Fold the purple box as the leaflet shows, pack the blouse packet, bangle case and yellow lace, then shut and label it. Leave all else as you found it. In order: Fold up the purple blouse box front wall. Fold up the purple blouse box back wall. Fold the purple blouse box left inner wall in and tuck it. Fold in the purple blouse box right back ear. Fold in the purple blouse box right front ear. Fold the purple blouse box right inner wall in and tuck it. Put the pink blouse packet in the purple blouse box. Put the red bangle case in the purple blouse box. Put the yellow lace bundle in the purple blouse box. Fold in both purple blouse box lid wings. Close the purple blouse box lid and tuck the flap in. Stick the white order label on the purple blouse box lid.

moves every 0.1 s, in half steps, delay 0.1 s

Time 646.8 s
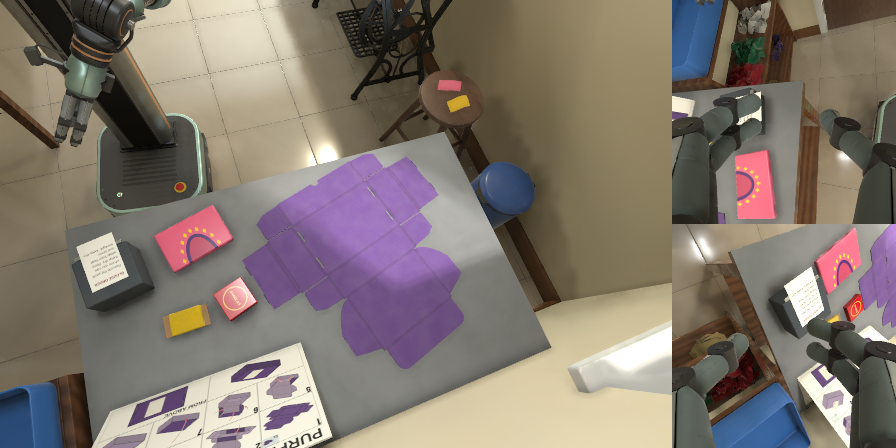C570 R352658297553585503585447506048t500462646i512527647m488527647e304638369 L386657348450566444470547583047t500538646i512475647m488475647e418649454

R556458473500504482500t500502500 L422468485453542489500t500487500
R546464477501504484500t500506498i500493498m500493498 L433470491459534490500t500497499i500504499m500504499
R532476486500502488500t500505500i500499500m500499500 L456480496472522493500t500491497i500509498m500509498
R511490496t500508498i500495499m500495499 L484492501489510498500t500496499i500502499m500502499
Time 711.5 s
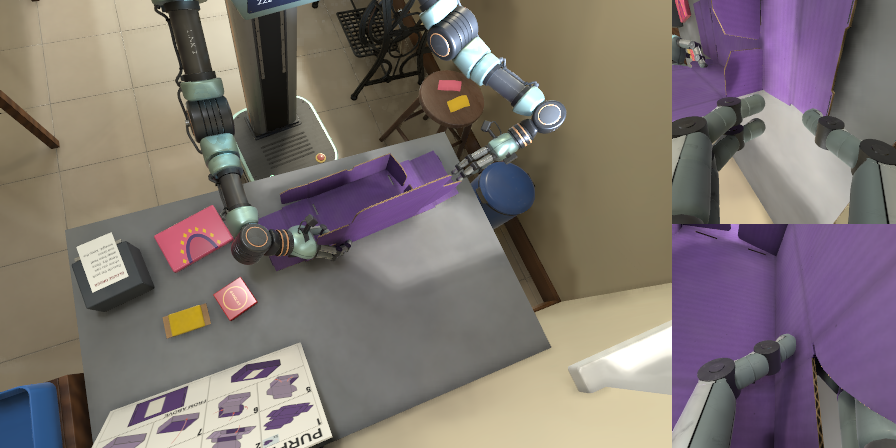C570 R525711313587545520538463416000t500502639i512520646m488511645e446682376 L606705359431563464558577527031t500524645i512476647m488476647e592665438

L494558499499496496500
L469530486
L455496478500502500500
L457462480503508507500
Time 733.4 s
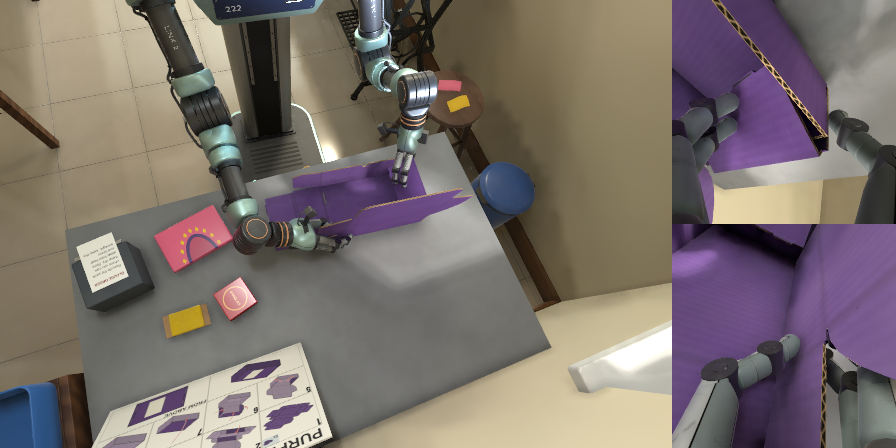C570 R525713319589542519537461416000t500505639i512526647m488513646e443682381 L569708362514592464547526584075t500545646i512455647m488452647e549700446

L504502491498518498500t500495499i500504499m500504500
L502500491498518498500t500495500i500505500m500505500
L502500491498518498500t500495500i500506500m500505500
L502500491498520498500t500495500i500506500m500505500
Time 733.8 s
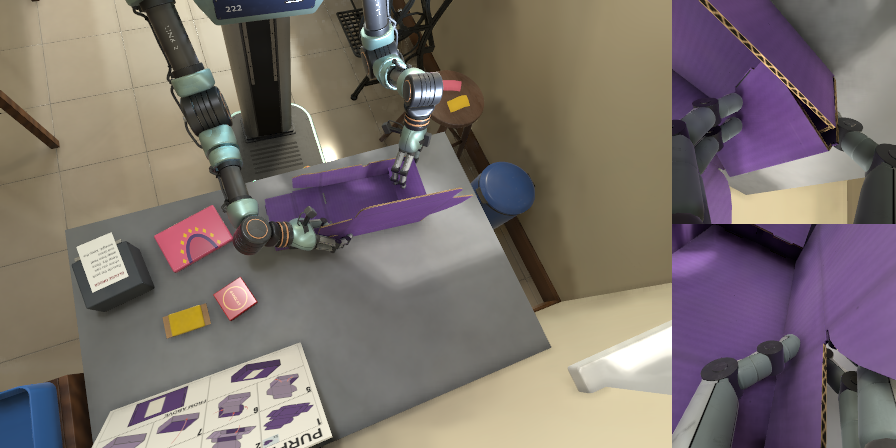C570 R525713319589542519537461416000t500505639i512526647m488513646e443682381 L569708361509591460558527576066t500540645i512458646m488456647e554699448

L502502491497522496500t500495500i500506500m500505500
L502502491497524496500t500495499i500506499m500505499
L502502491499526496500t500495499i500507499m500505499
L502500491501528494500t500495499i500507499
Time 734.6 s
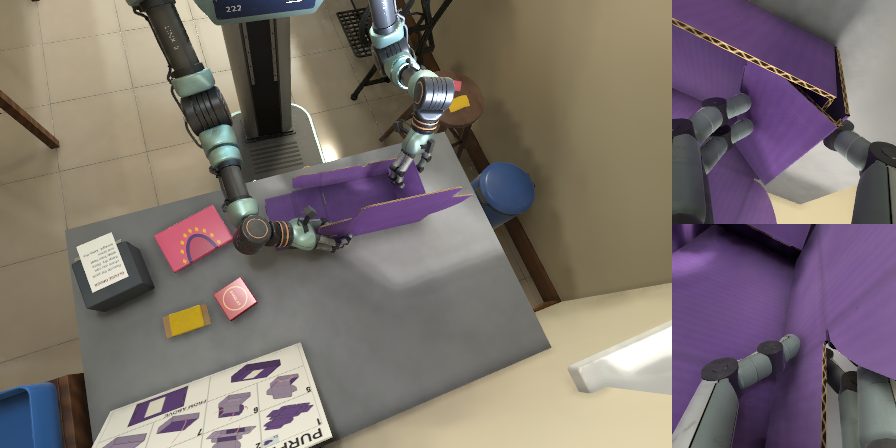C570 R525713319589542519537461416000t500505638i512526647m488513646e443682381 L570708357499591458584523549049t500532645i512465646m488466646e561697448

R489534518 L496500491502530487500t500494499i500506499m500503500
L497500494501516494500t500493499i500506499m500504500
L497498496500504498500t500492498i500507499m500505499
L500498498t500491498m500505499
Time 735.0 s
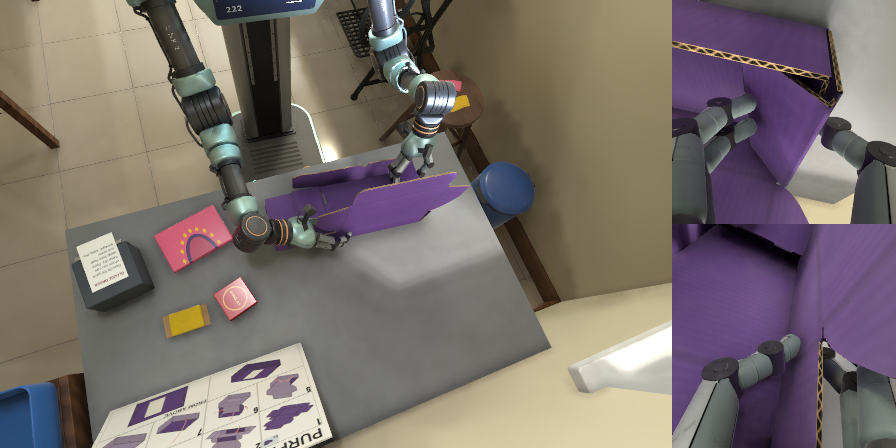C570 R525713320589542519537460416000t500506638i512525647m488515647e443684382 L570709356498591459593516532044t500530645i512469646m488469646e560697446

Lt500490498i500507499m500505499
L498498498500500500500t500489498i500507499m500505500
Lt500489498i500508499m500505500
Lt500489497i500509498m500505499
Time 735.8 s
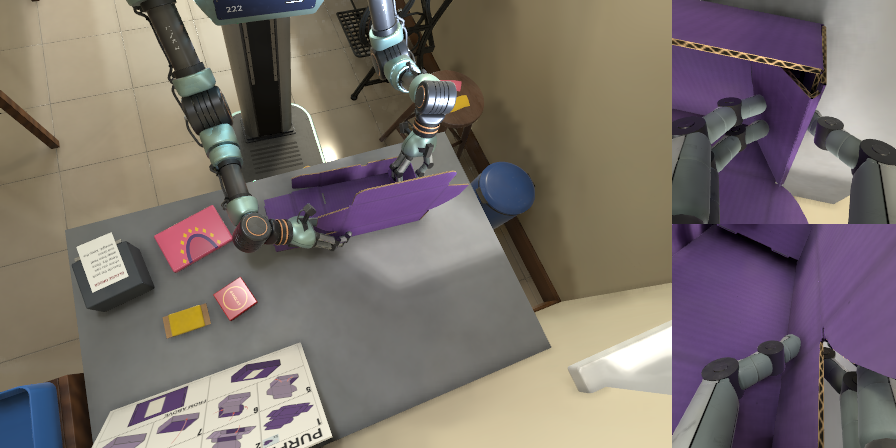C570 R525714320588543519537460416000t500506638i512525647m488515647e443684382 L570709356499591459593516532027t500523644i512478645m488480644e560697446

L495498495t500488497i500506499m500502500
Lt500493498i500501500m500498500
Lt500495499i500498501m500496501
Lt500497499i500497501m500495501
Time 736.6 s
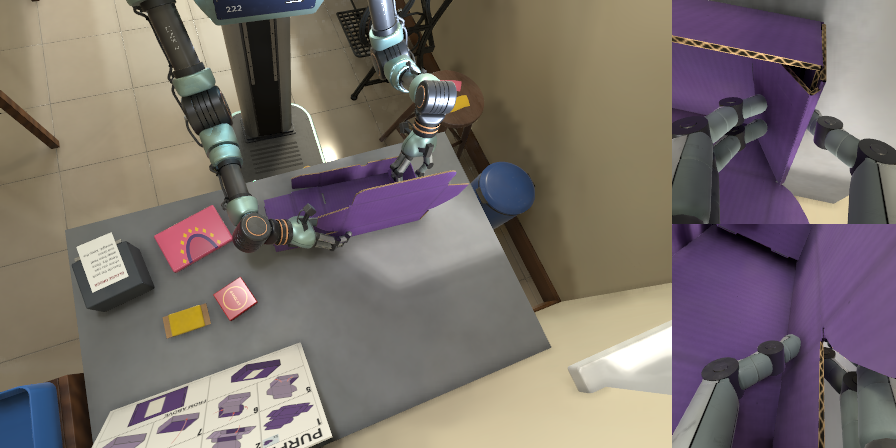C570 R525714320588543519537460416000t500506638i512525647m488515647e443684382 L570708356499591459593516532029t500524646i512478646m488477646e560696446

Lt500498499i500499500m500498500
hold
L497502496501500496500t500495499i500501500m500501500
L502508498507504482500t500488497i500505499m500505499
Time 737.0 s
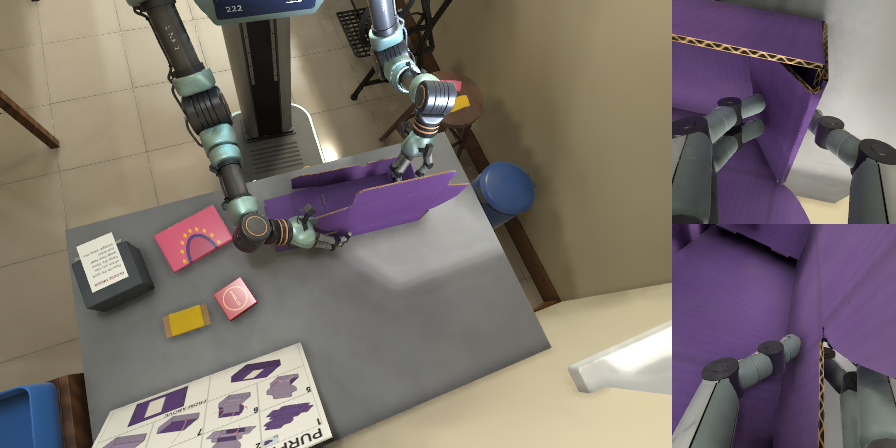C570 R525714320588542519537460416000t500506638i512525647m488515647e443684382 L570708356498591459593516532032t500525646i512476646m488475646e560697446

L504514497511508471500t500480493i500513497m500512497
L502514498510504476500t500473488i500521493m500519494
L500512500507502484500i500519493m500516494
L500510498504500491500t500476489i500518493m500514495
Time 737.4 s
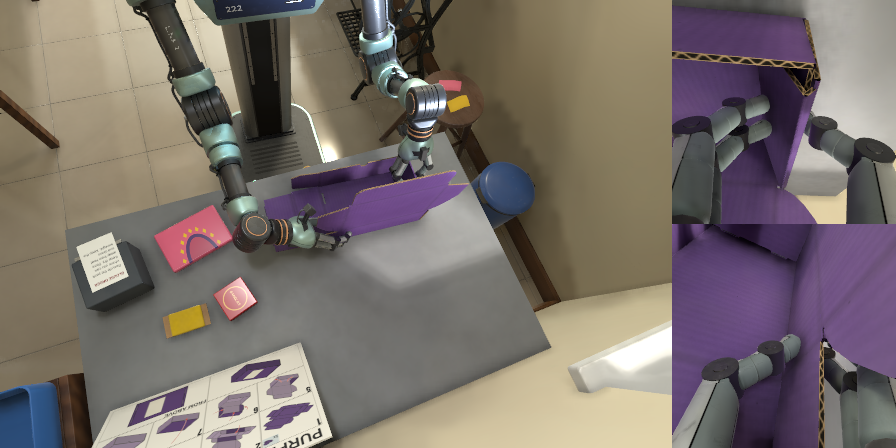C570 R525714320588543519537460416000t500506638i512525647m488515647e443684382 L572710356512593464596499529015t500516643i512483645m488485644e550699442

L499510496503500493500m500512496
L500510498t500479490i500515494m500513495
L500510498500502502500i500516494m500514495
L502510498499502504500t500480490m500515494
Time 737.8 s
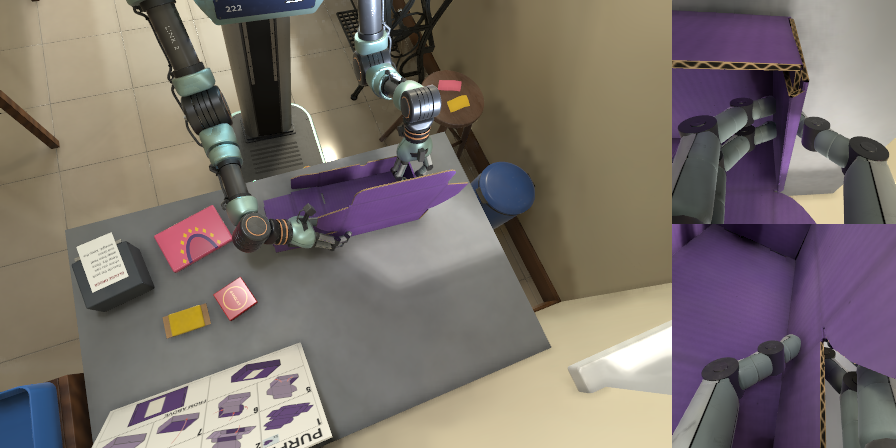C570 R524714320588543519537460416000t500506638i512525647m488515647e443683382 L573711356517593466596493529005t500510641i512487644m488488643e547699441

L502510498499500506500i500517493
L502512498498502509500m500516493
L504512497498502511500
hold
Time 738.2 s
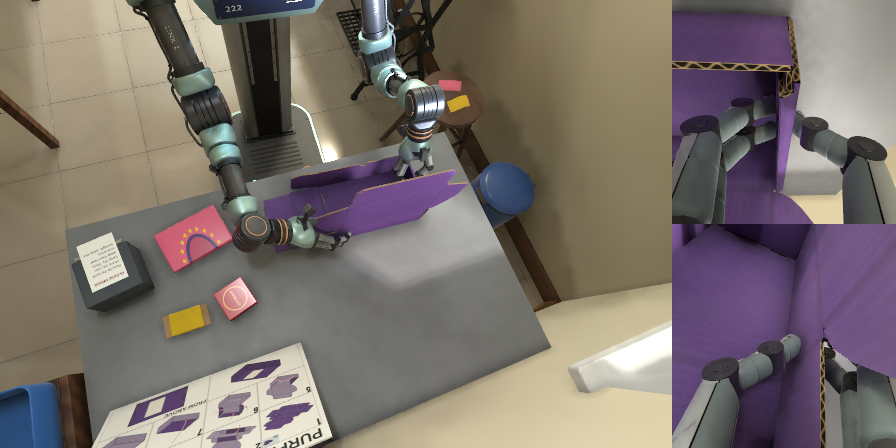C570 R524714320588542519537460416000t500506638i512525647m488515647e443683382 L573711356512593464596497527004t500509641i512488644m488488643e552699443

hold
L499510496502504500500t500483492m500517492
L499508494504524489500
L497506493506546476500
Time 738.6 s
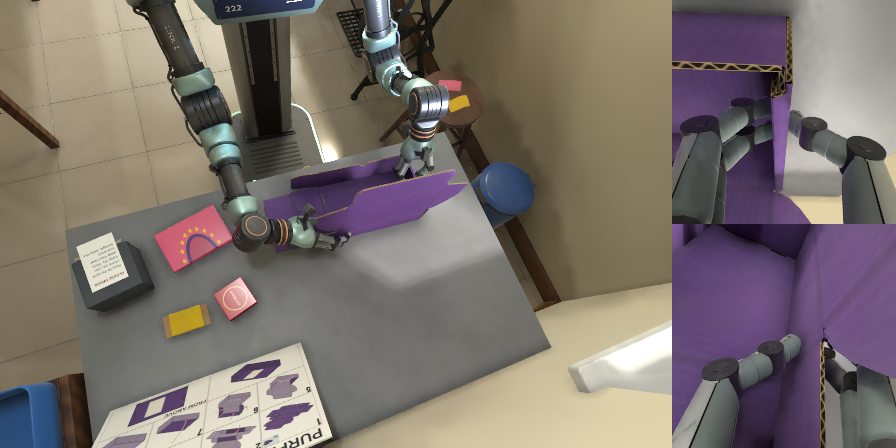C570 R524714320588543519537460416000t500506638i512525647m488515647e443683382 L573711356509593464597500525003t500508641i512488644m488488643e555698444

L496506491507554474500i500519492
L496504489508554478500t500485492i500517492m500512493
L496502489506552480500t500488495i500515494m500507497
L494502489507550482500t500491497i500511496m500502499
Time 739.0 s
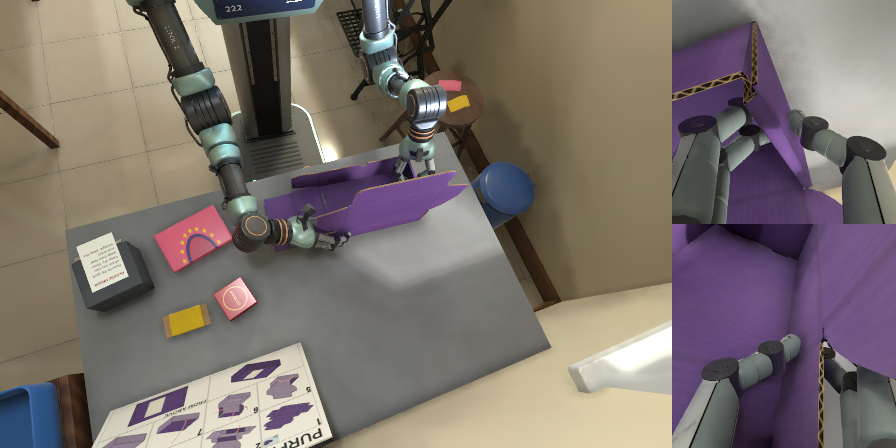C570 R524714320588543519537460416000t500506638i512525647m488515647e443684382 L573711355512592464598483489005t500510642i512484646m488493642e552698442

L494500489505544483500t500496499i500505499m500499501
L494500489501538484500t500498499i500501500m500496502
L492500491499534484500t500499498i500501499m500495501
L492500491499530486500t500495498i500503499m500498501
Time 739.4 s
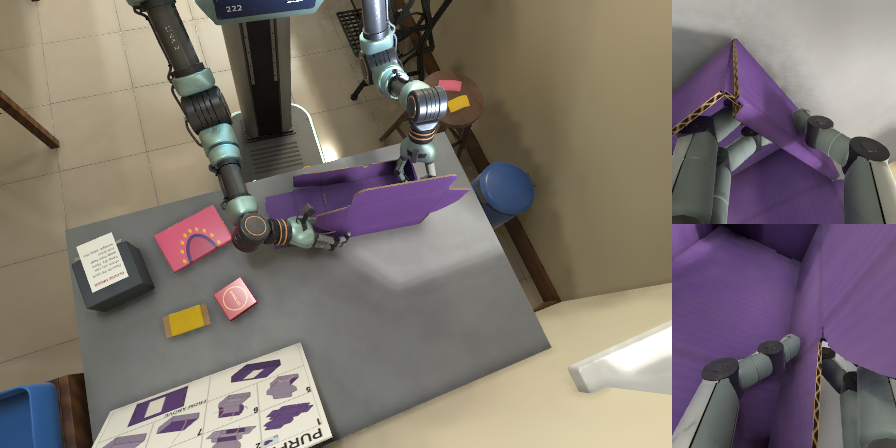C570 R524714320588543519537460416000t500506638i512526647m488515647e443684382 L574711354513592463587472460012t500516645i512480647m488494642e552698442

L494500491500528488500t500495497i500503498m500498500
L495498493500526490500t500497498i500500499m500494501
L495498493498526490500t500503499i500498499m500488503
L495498493496524491500i500500498m500488503
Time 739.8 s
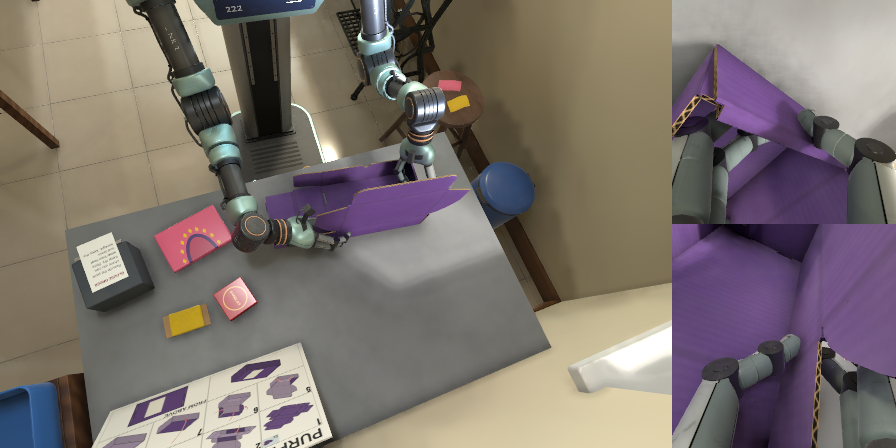C570 R524714320589543519537460416000t500506638i512526647m488515647e443684383 L574710353515591462577466447021t500521645i512475647m488490642e550699440

L495496493497522493500t500506499i500497498m500487503
L497496494497522493500t500505499
L497496494497520493500t500508499i500495498m500491501
L499496494497516494500t500507500i500496499m500492501
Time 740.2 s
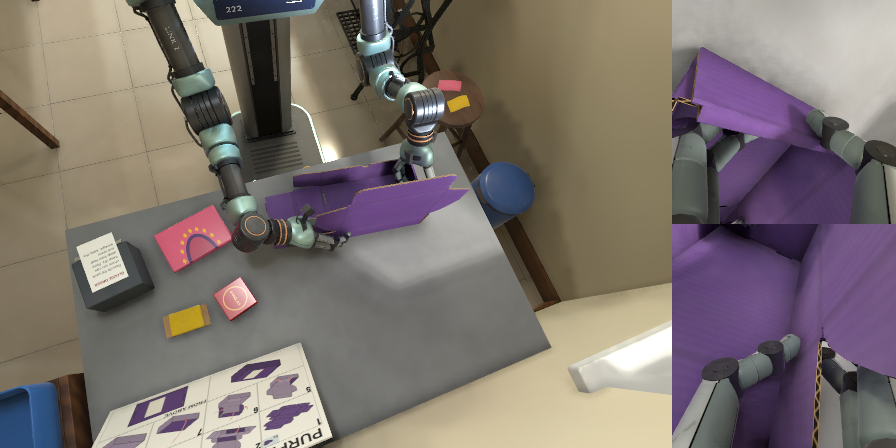C570 R524714320589542519537460416000t500506638i512526647m488515647e443684383 L573710352515591460569462438040t500529645i512469646m488476646e550699440

L499496494497514494500t500508500i500495499m500492500
L501496494499514494500t500508500i500495499m500492500
L501496494499512496500t500506501i500496500
L501496496499510496500m500497500
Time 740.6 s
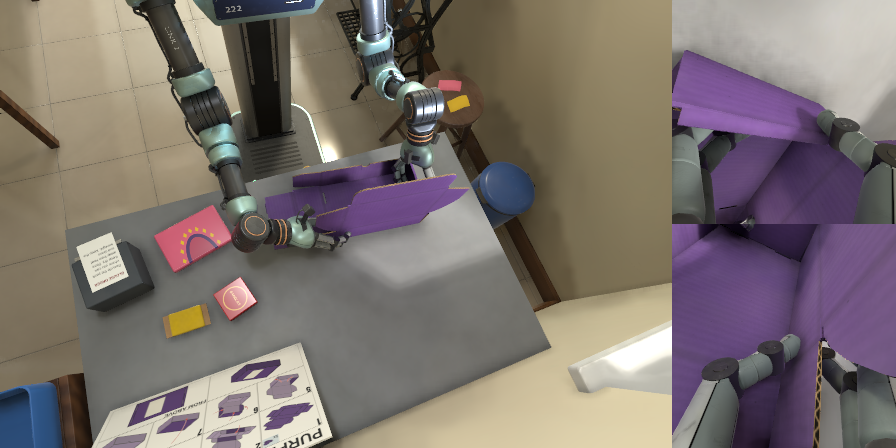C570 R524714320589542519537460416000t500506638i512526647m488515647e443684383 L573709350515590458562458433056t500538645i512463646m488467646e550699440

Lt500499501i500501501
Lt500493500i500505501m500505500
L500500498t500483497i500513499m500512498
Lt500474494i500521497m500519496
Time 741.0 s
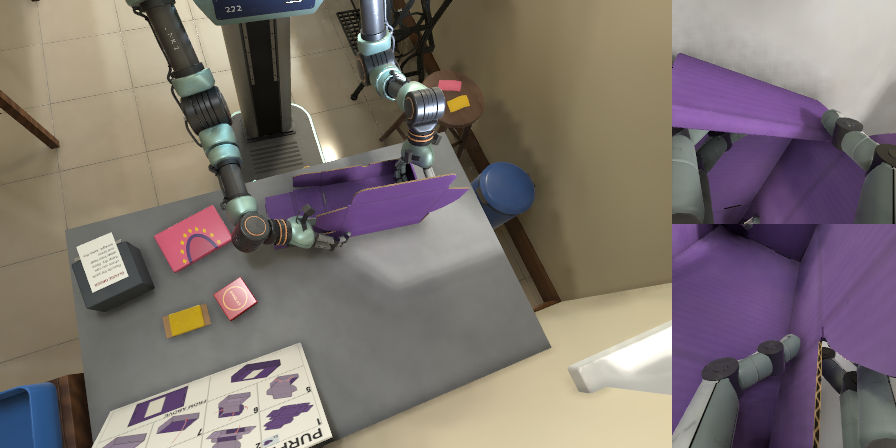C570 R524714320589542519537460416000t500506638i512526647m488515647e443684383 L574709350515589457559457431062t500541646i512460646m488465646e550698440

Lt500475494i500521497m500515497
L500500498t500480495i500519497m500506498
L501500496497508496500t500487497i500516498m500496501
L503500493495514493500t500497500i500508500m500487503
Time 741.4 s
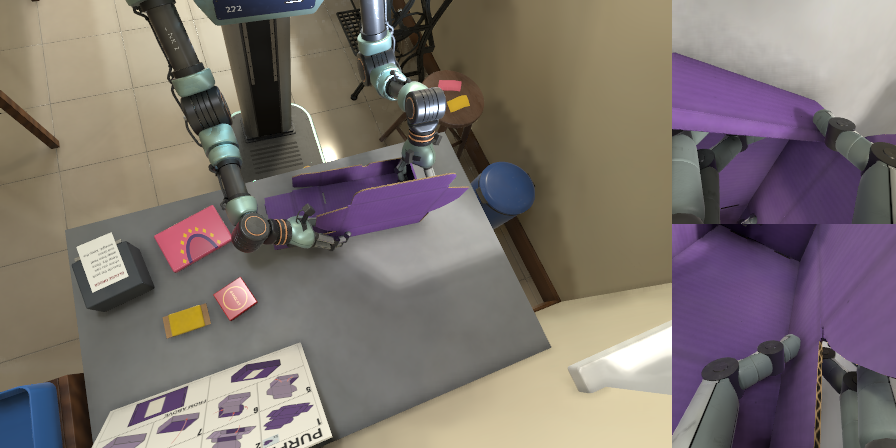C570 R524714320589543519537460416000t500506638i512525647m488515647e443684383 L574708350515589457560457432045t500533645i512460646m488482643e550698440

L504498491493514493500t500504501i500503500m500483503
L504496491490512492500t500504500m500485502
L501494496486514489500t500506500i500501500m500489501
L498490500481514487500t500505499
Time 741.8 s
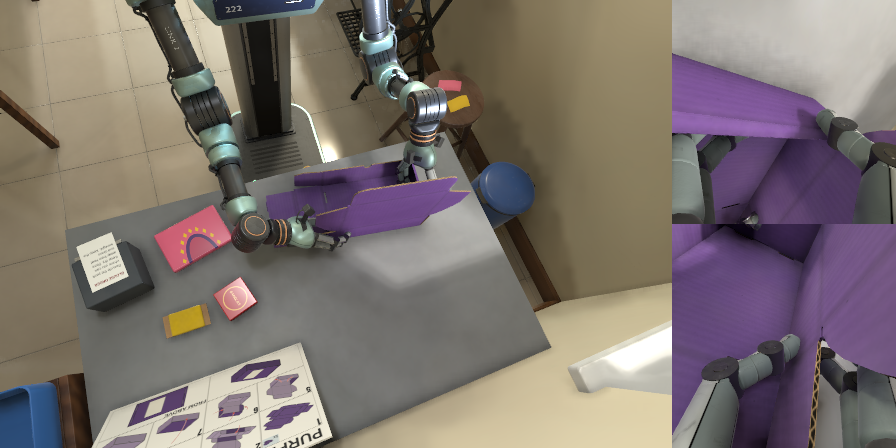C570 R524714320589542519537460416000t500505639i512526647m488515647e443684383 L575708348515587452555453431057t500538646i512460646m488467646e552698442

L494492501484514489500t500504500i500500501
L494494503492514489500i500503500m500498500
L498498502498514490500t500499500
L500500500500512492500
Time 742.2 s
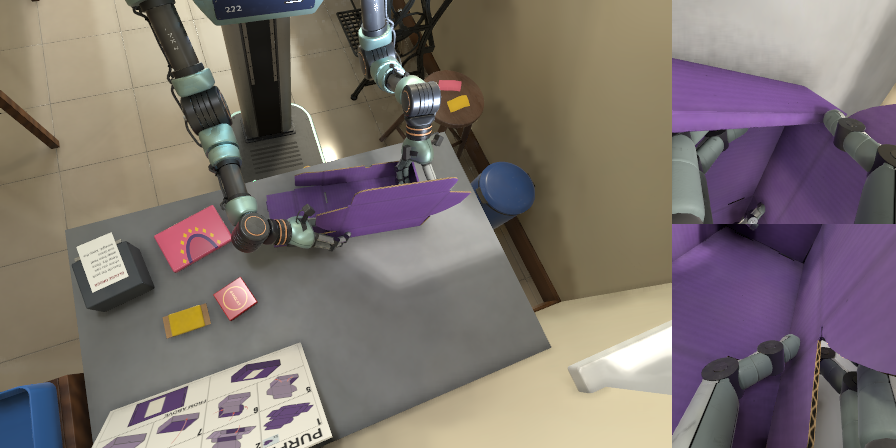C570 R524714320589542519537461416000t500505639i512526647m488515647e443684383 L574706348516580442545442432067t500543645i512458647m488461647e551700448

L500504500504506497500t500498500i500504500
L502508502506502501500t500496500m500503500
L502516502511500504500t500494500i500505500m500505500
L502524502515500505500
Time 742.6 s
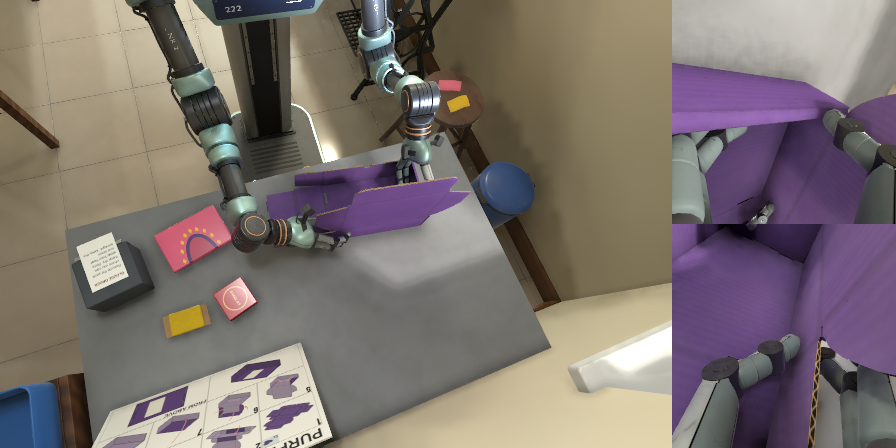C570 R524714320589542519537460416000t500505639i512526647m488515647e443684383 L573706348515580442540442429066t500543645i512459647m488460647e551700448

L500532502518500507500
L500538502520498508500
L500542502520498508500i500502499
L500544500518500507500
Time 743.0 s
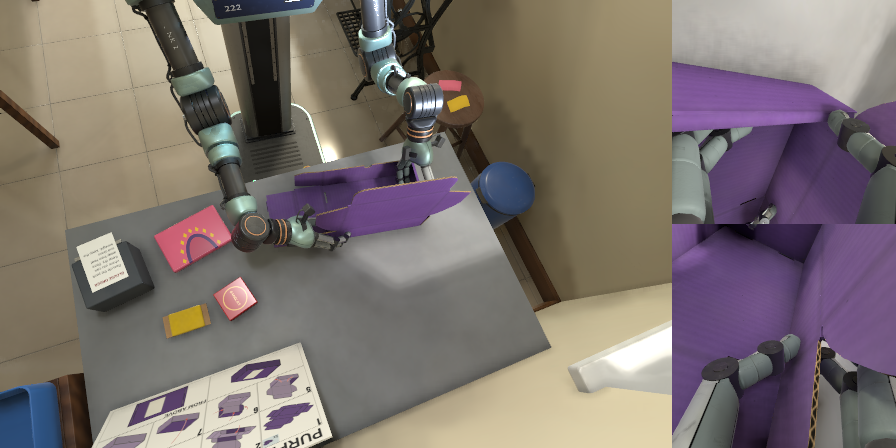C570 R524714320589543519537460416000t500505639i512526647m488515647e443683382 L573707348513584448543447426067t500548645i512462647m488465647e552699445

L500544500518500507500
hold
hold
L505524493505504503500
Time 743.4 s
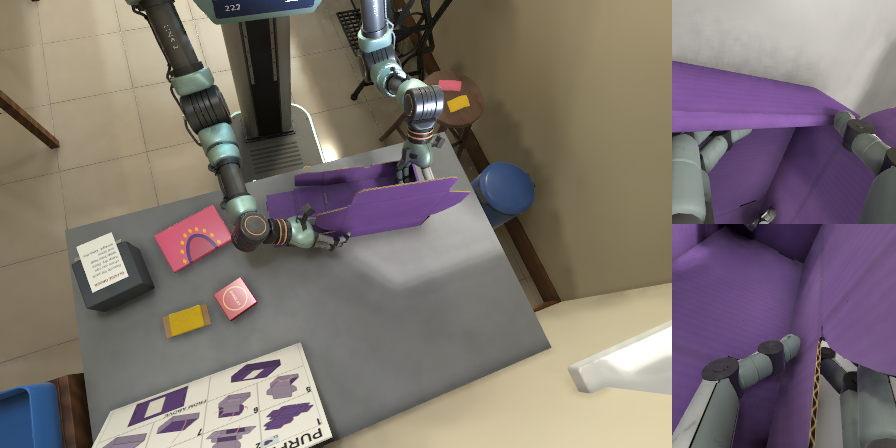C570 R524714320589543519537460416000t500506639i512526647m488515647e443683382 L573708348514585449544449426070t500551644i512463646m488465647e551699444

L508508488494508501500
L508498488491510496500
L504494491492512491500
L501498496499508494500
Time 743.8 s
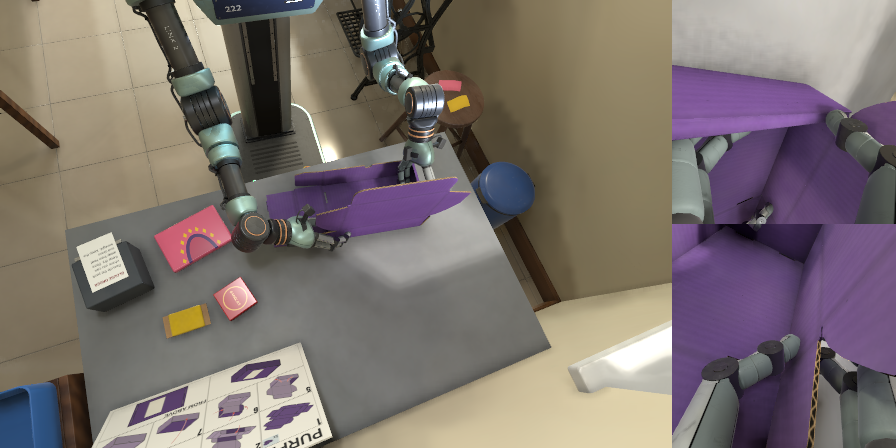C570 R524714320589543519537460416000t500505639i512526647m488515647e443684382 L574707347513581443540443429066t500544645i512458646m488465647e553699447

L502506500506502501500t500494499i500507500m500502499
L502516500513500504500
L502524500515498505500t500496500i500506500m500501500
L502532502518498507500t500496500i500504500
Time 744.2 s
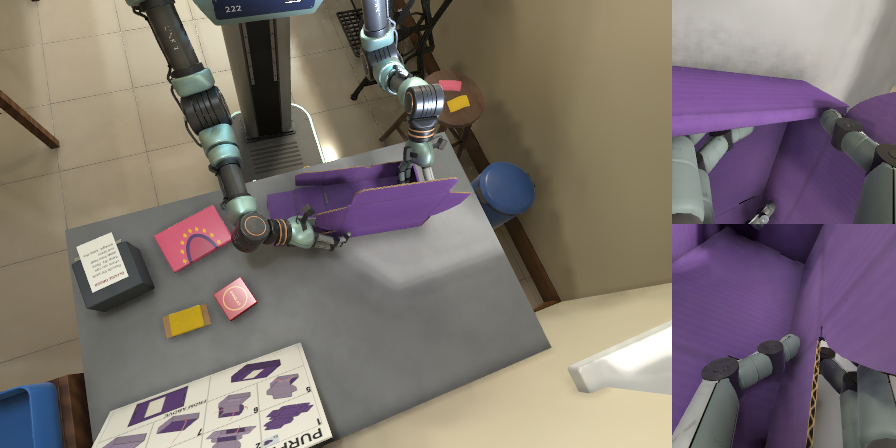C570 R524714320589542519537460416000t500505639i512526647m488515647e443684382 L573706346513581443538443427061t500541645i512458647m488466646e553699446

L502540502520498508500t500496501m500499501
L504544501520498508500t500496501i500501500m500499500
L504548501520498506500m500499500
L506548499518498507500m500499500
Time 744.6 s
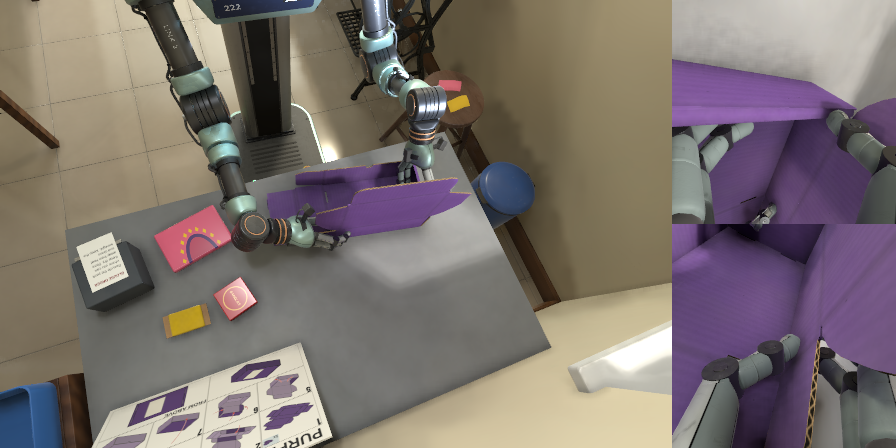C570 R524714321589543519537460416000t500505639i512526647m488515647e443683382 L573707346511584448540448424066t500546644i512462647m488466647e553698443

Lt500492502i500498500m500495500
Lt500489502m500495500
Lt500487502
L506544499516500509500t500485502
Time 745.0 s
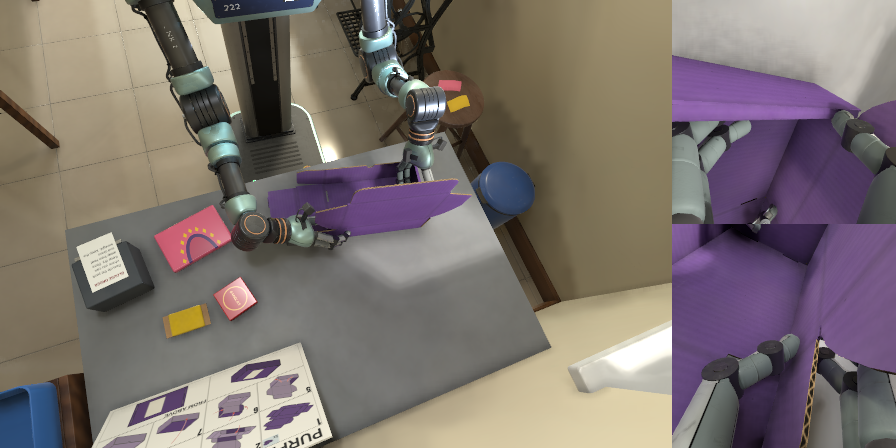C570 R524714321589542519537461416000t500505639i512526647m488515647e443684382 L573707347512585448540448424072t500550644i512461647m488462647e552698443

L510544500516508511500t500483502
L515544501515516515500t500481502
L517544503513518516500t500479501i500498500
L517546503515514515500t500478501
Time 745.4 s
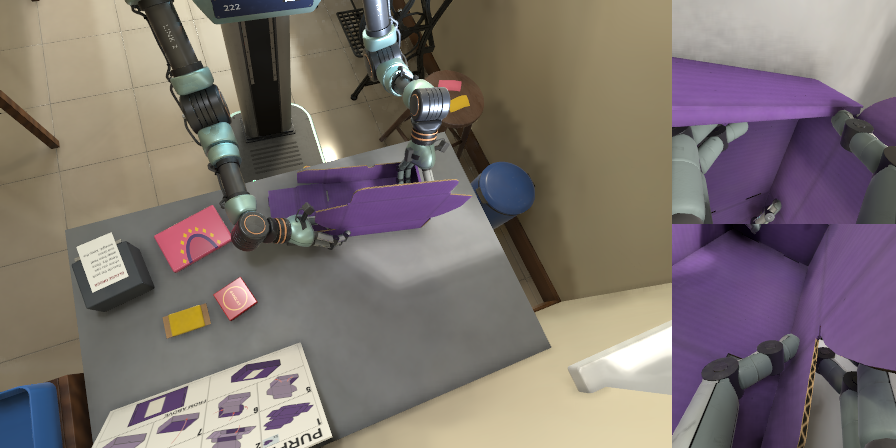C570 R524714321589542519537461416000t500505639i512526647m488515647e443684382 L573707346506584447535448422072t500550645i512461647m488461646e557697444

L513546504517508513500t500477500i500498500
Lt500475500
Lt500473499i500497500
Lt500472499
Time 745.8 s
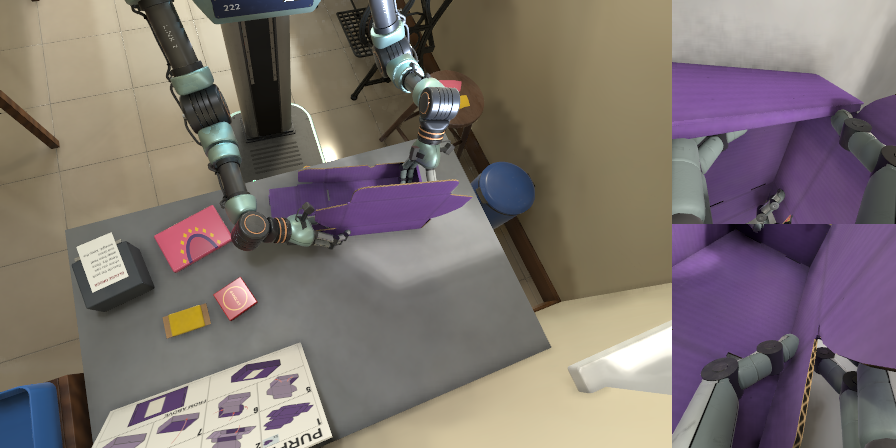C570 R524713322589542519537461416000t500504639i512526647m488515647e443684383 L574707346499584445532448421072t500549646i512461647m488461646e562696446

L509544502517500505500t500470498
L505532495513488493500t500469497
L502516487509474486500t500468497
L504502487502474491500t500471496
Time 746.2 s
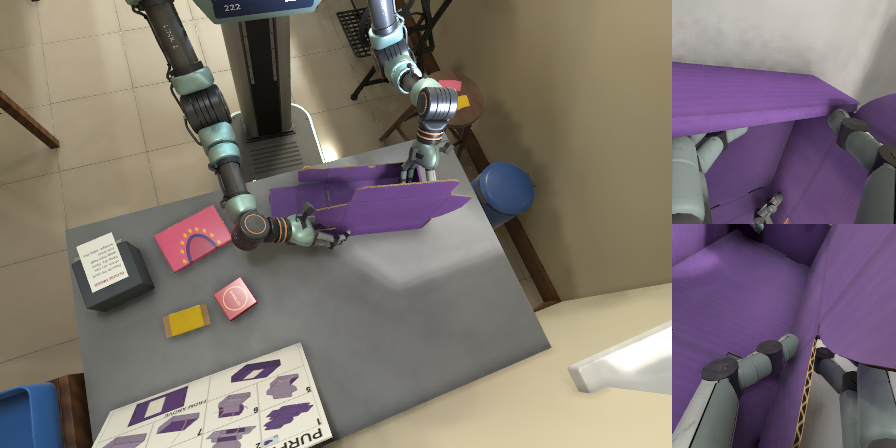C570 R524713322588542519537461416000t500504639i512526647m488514646e443684383 L574707345505583444533446422069t500545646i512459647m488461646e559697445

L506496489496482501500t500489499i500504500m500504500
L508500488495486505500t500506499i500505500m500505500
L506502487495488507500t500513500m500505500
L505502485495490505500t500513500i500505500m500504500
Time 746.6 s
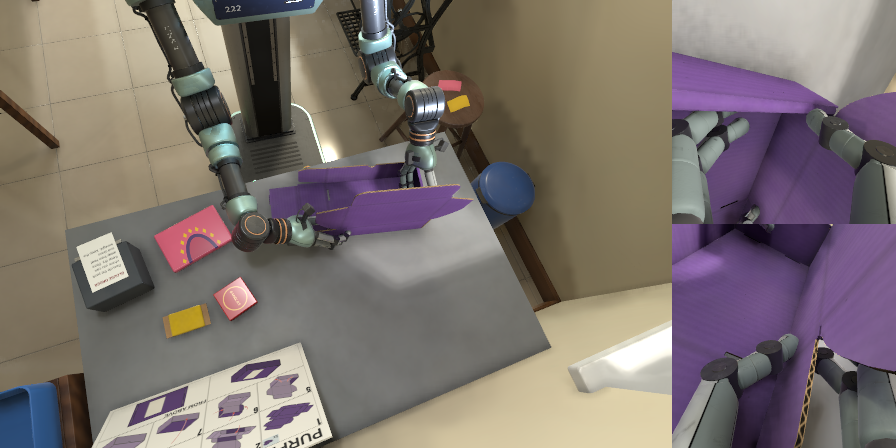C570 R524714321588542520537461416000t500504639i512526647m488514646e443684383 L575705343516580442542441431051t500529645i512461647m488463647e551699442

L504504487496494503500i500505500m500503500
L505508493502500500500
L506510497508506500500i500505500m500502500
L506516499514510499500t500491499i500506499m500506499
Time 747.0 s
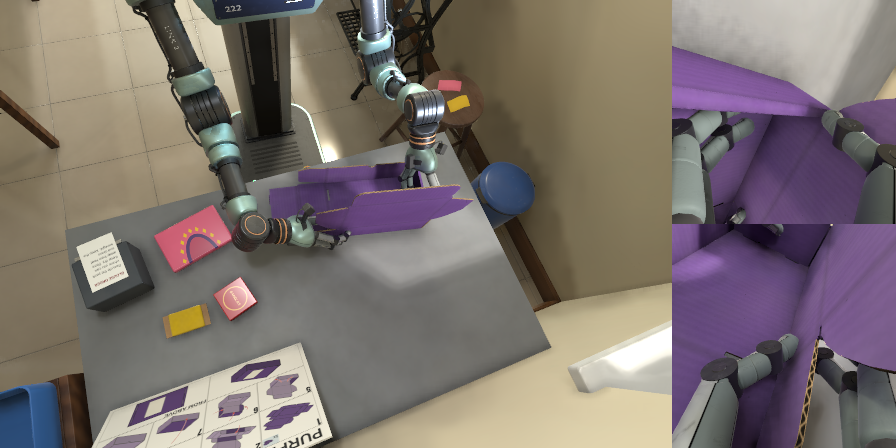C570 R524714321588542520537461416000t500504639i512526647m488514646e443684383 L575705340517579441546441434060t500542645i512464647m488467647e550699441

L506522499516510499500t500479496i500514497m500514497
L504524499518508500500t500472494i500518496m500519495
L504532501521506502500t500478496i500514497m500512497
L505540503521506502500t500483498i500511498m500502500
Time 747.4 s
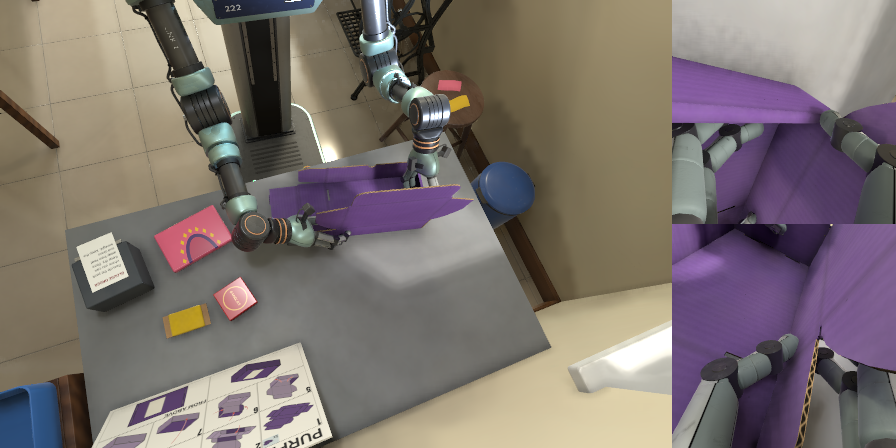C570 R524714321589542519537461416000t500504639i512526647m488514646e443684383 L576706340514584447542447426050t500539644i512466647m488478644e552697437

L503546504521506504500t500489499i500508498m500493502
L505546503t500493501i500504499m500489503
Lt500494501i500502499m500490502
hold
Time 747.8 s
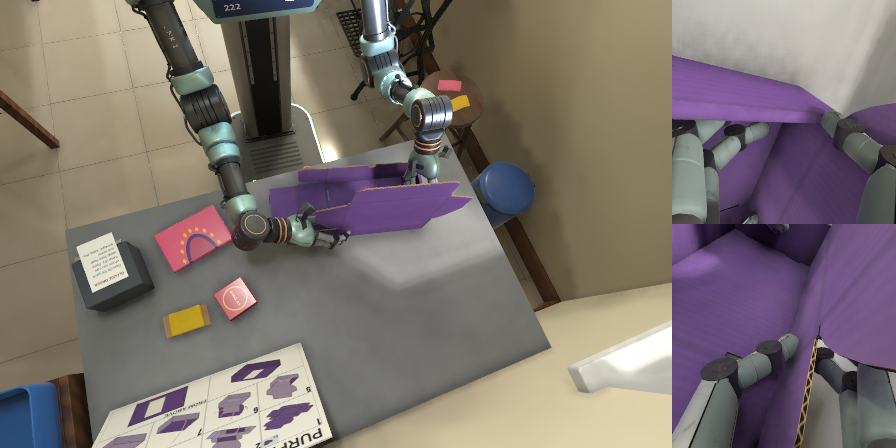C570 R524714321589542519537461416000t500504639i512526647m488514646e443684382 L576707341513586450542450424052t500541644i512467647m488478645e553696436

hold
L506526499498502498500
L504512499481502496500
L503500495472500493500
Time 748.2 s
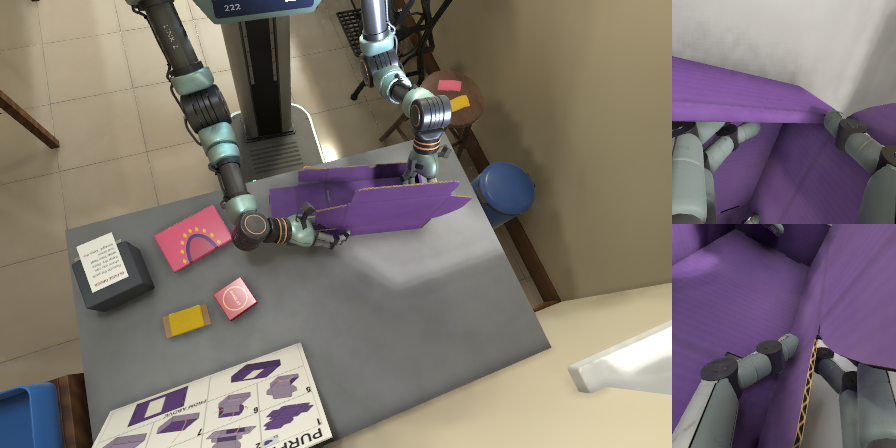C570 R524714321589542519537461416000t500504639i512526647m488514646e443684383 L576707341514584447541446426056t500542644i512468646m488472646e552697438

L501492494472500493500
Lt500494500i500505500m500502500
L501500496t500495500i500506500m500503500
L501510496510504500500t500494500i500508500m500505500
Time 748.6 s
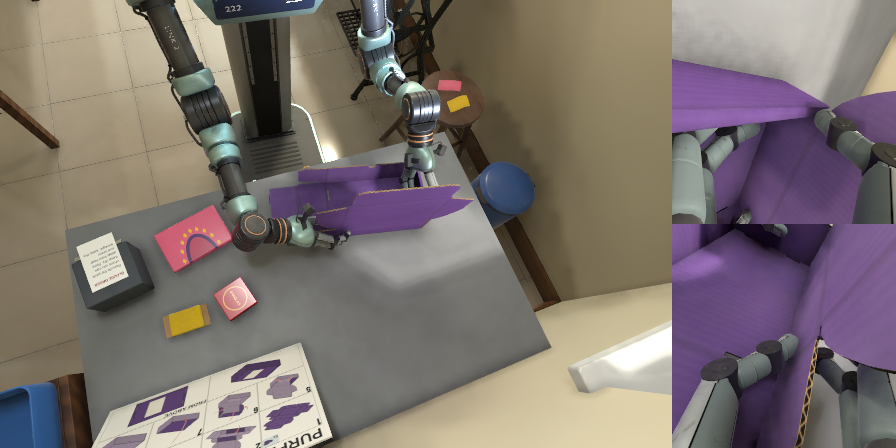C570 R524714321588542520537461416000t500504639i512526647m488514646e443684383 L576706340517572433539432438049t500534645i512466646m488472646e551700447

L504520497521506502500t500494499i500509499m500505499
L504528499525506503500t500496500i500507500m500503500
L504538501527504505500i500506499
L506546501527504505500t500495500
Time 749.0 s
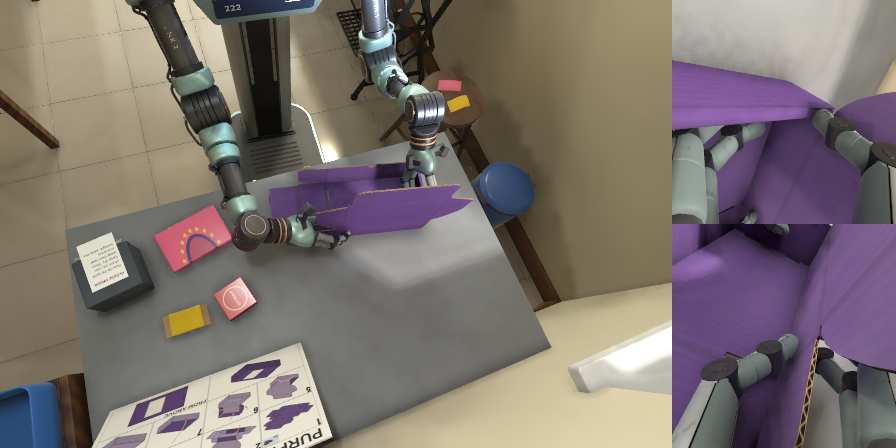C570 R524714321589542519537461416000t500504639i512526647m488514646e443684383 L575706340515578439538439430045t500534645i512468647m488477645e552699443

L506552501525502505500
L508552498521502504500
hold
hold
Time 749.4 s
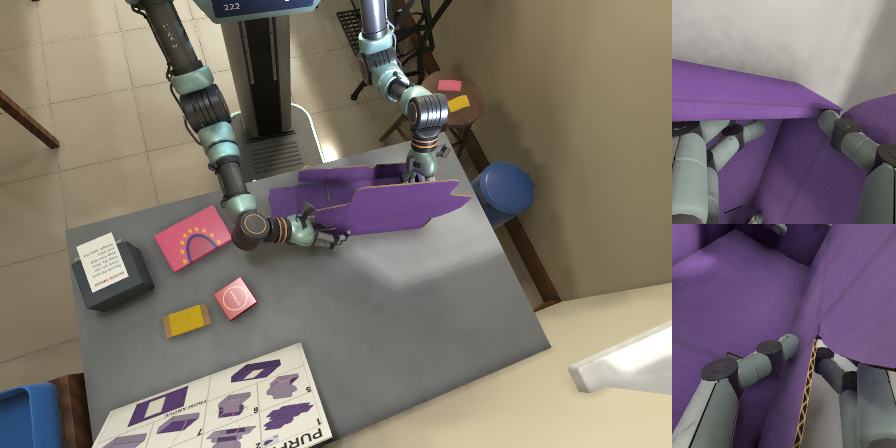C570 R524714322589542519537461416000t500504639i512526647m488514646e443683382 L575707341514582445537444426047t500538644i512471646m488477646e552697439

hold
hold
L501512496
L493478495520498508500
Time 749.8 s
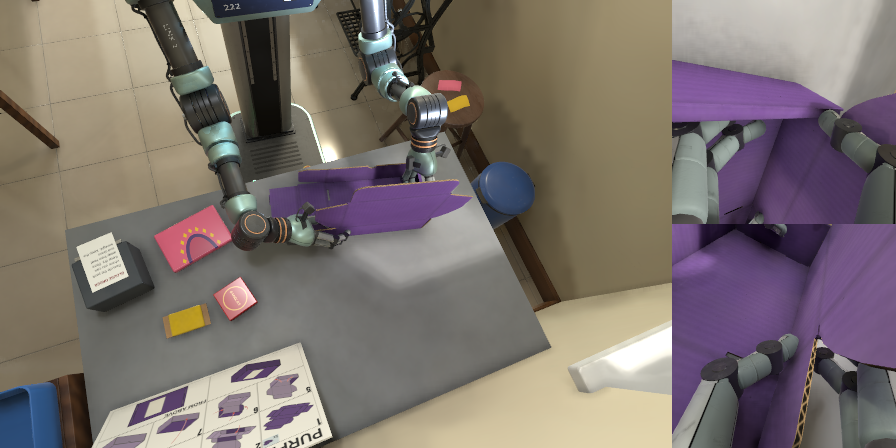C570 R524714322589542519537461416000t500504639i512526647m488514646e443684382 L575707341514582445537444426047t500538644i512471646m488477646e552698439

L484476491519484527500
L472488493519466543500t500493500i500504500m500502500
L471500496521458547500t500494499i500505499m500504499
L473506495521456547500t500499501i500501501m500498501
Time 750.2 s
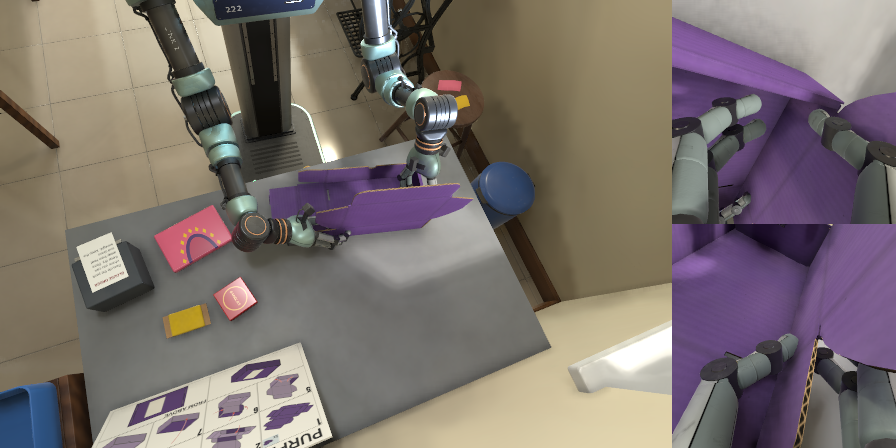C570 R524714321588542520537461416000t500504640i512526647m488514646e443684383 L571703340504590456556461427037t500529645i512474646m488477646e552694430

L473510495521456547500t500495499i500504500m500503500
L475512497523456546500t500485495i500511497m500510497
L477512496525456546500t500498500i500501500m500501500
L477512496525456544500t500504502i500497501m500495501
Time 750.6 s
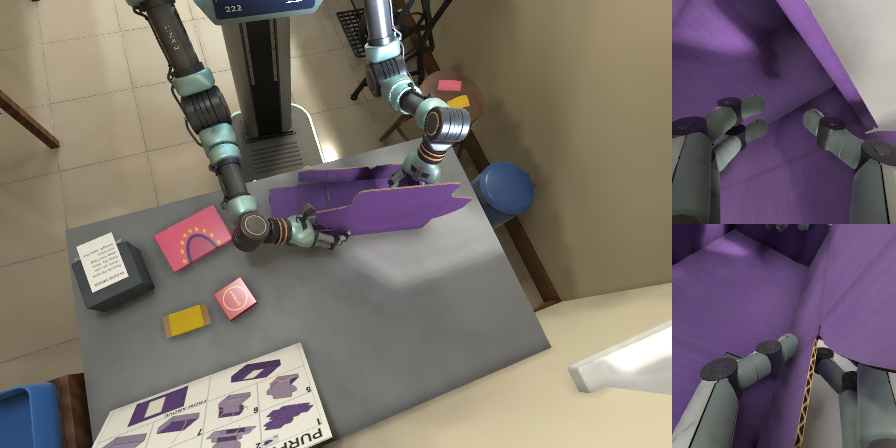C570 R524714321588542520537461416000t500504640i512526647m488514646e443684383 L565705340484594469585497447026t500522644i512479645m488481645e555690423

L477512496527454544500
L481508498521464533500
L492506500509482517500
hold
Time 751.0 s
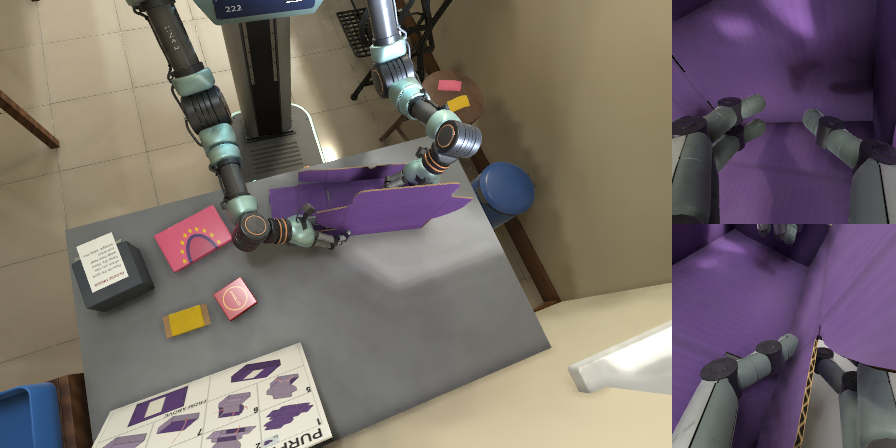C570 R524714321588542520537461416000t500504640i512526647m488513646e443684383 L559707340464591478592531478032t500525645i512476646m488477646e558687421

hold
R500500498500500500500 L500500498500500500500
hold
Rt500517488m500476488 L500500500
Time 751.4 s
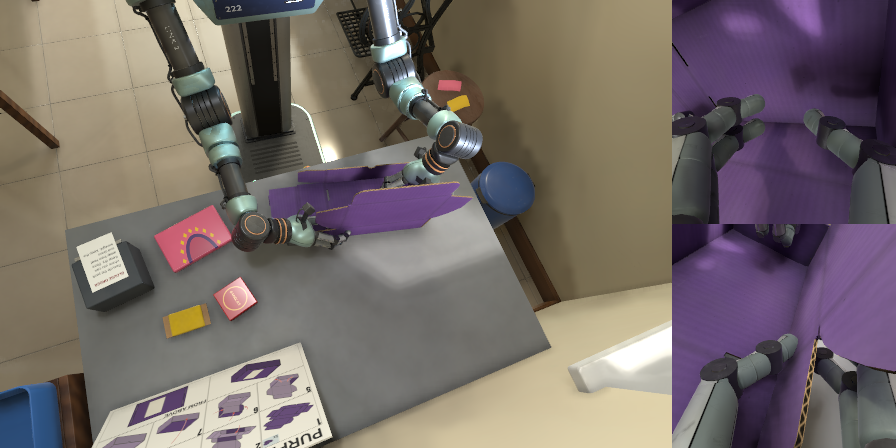C570 R524713321589542519537461416000t500503640i512524647m488513646e443684383 L559707339463590478592533480033t500526645i512476646m488476646e559687421

hold
hold
R495520507 L484502501515476524500
R493534507 L469506498529452545500
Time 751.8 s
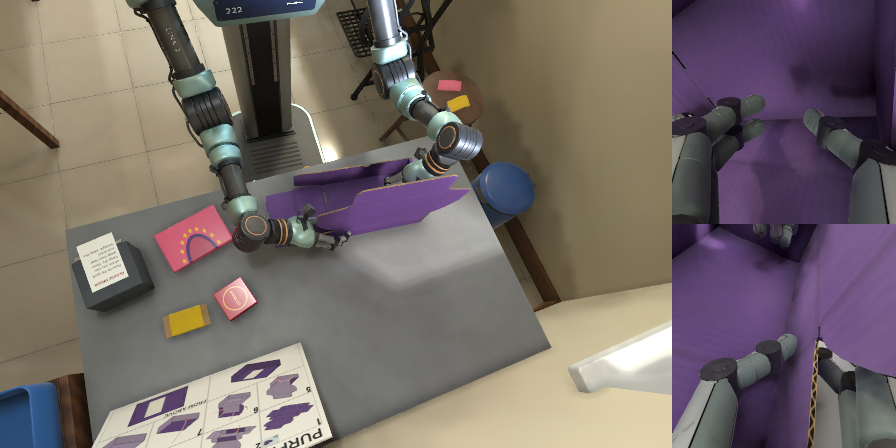C570 R524713320589542519537461416000t500503640i512524647m488513646e443684383 L559707339463590478592533480033t500526645i512476646m488476646e559687421

R493536507 L464506495532448551500
L468510492526456542500
L480534494515474526500
L491558496506492509500
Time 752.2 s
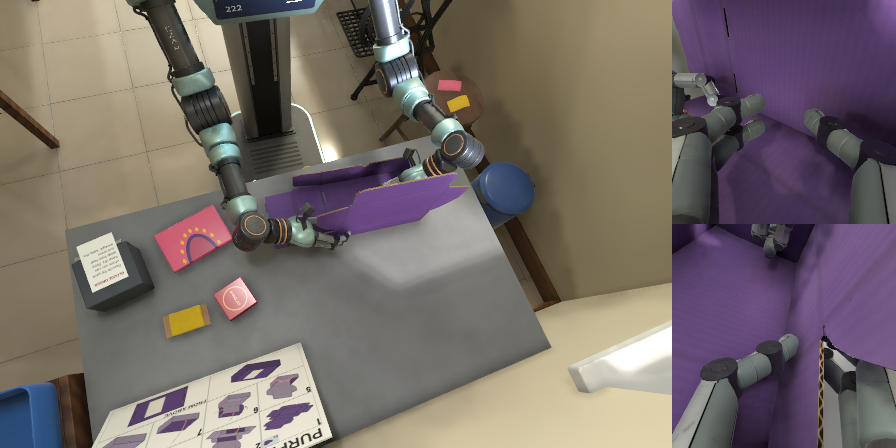C570 R525714321590541518536459416000t500504639i512525647m488513646e442684383 L552708339442579479576562521033t500526645i512476646m488476646e561686422

L498560498
L500544498
L498536498
Lt500514505
